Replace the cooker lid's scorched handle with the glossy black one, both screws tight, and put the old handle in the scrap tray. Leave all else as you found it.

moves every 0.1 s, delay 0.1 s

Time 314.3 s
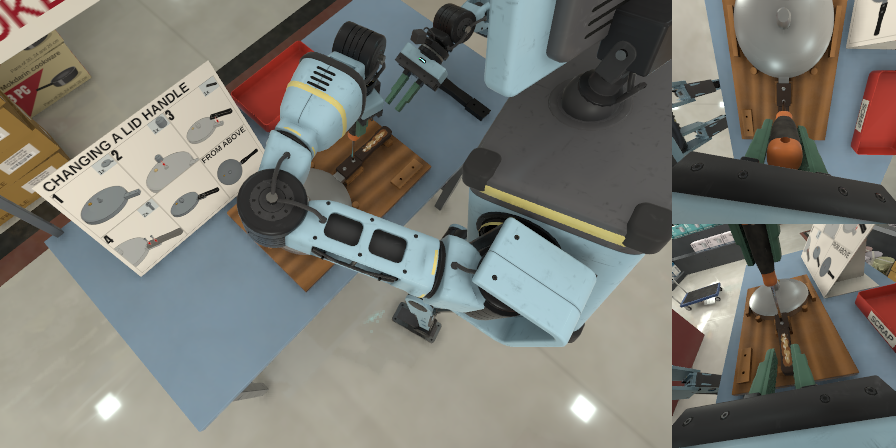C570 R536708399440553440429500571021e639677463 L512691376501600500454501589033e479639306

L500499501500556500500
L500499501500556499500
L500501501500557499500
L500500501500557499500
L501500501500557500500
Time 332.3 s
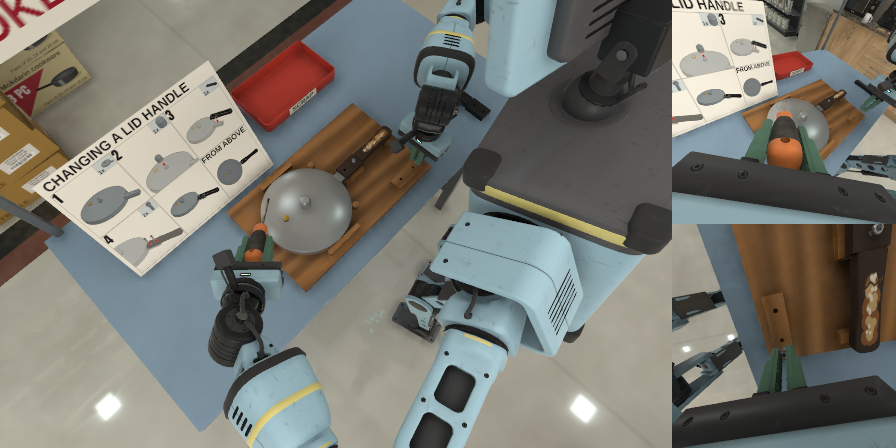C570 R552729375500600500427500569008e579672447 L464687311501553585600499500033e515642209

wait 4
R500501499
R499503498
R498504497
R498505497
R498505497
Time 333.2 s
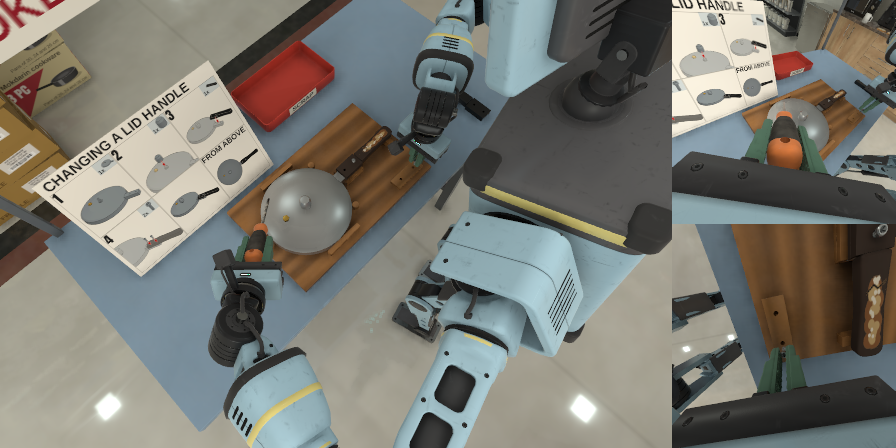C570 R551730375501600500427501569008e578673446 L464687311501553585600499500033e515642209

R499503497
hold
R500501500
R501503501
R501504501
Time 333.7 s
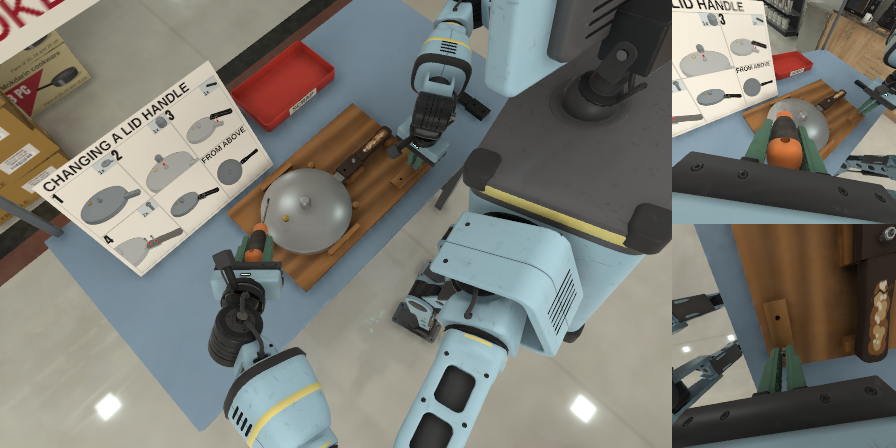C570 R551732374500600500427500569008e578674446 L464687311501553585600499500033e515642209

R500505500
R499505500
R500505500
R500505500
R500505500
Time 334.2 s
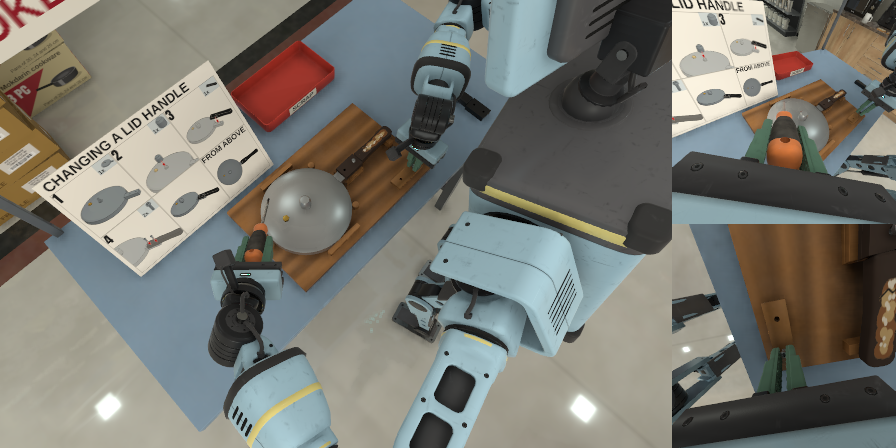C570 R551734374501600500427501569008e578676445 L464687311501553585600499500033e515642209

R500500500
hold
hold
hold
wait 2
R500500500500500500512
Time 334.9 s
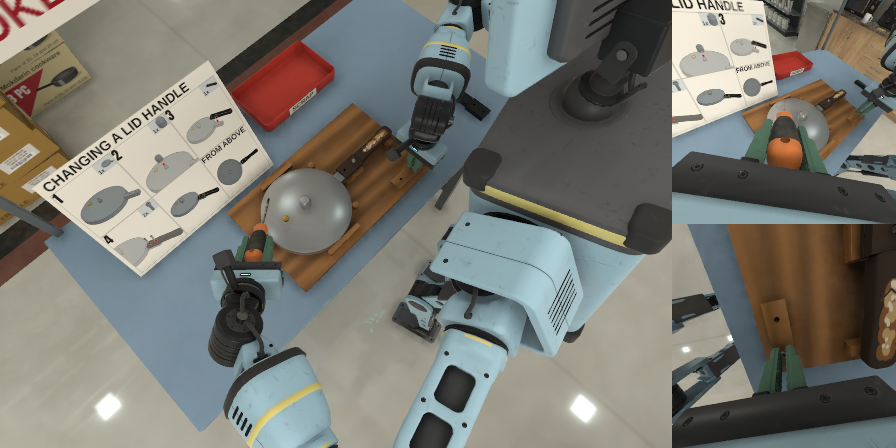C570 R551735374500600500427500569008e578676445 L464687311501553585600499500033e515642209

hold
hold
hold
hold
R500497500
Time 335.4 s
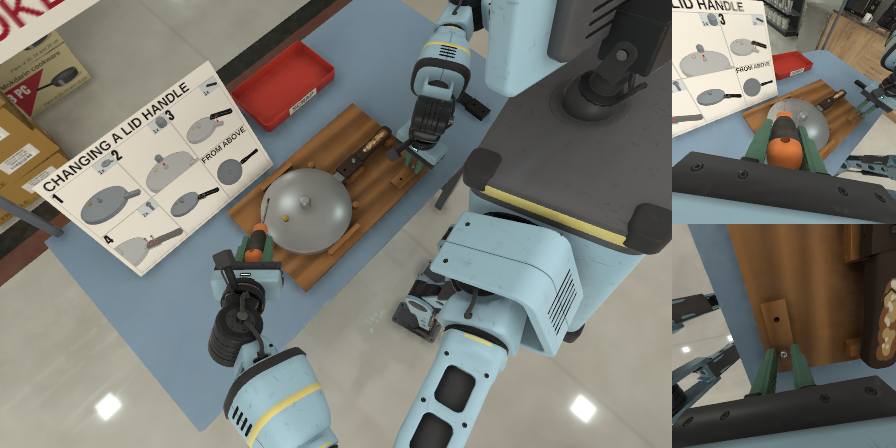C570 R551735374500600500427500569020e578676445 L464687311501553585600499500033e515642209

R499493500
R493486500
R484478500
R472477500
R460481501
